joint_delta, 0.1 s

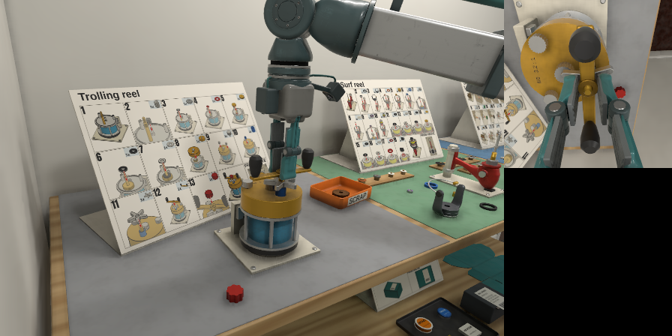R joints 48 102 138 138 0 -102 -47, 537 -531 163, 0 0 -100, 0 100 0, 19. Torso joints 566. Base. Camera 846 -104 336, -48 -82 -32, -87 50 3

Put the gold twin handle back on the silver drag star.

R500498500500500502500492
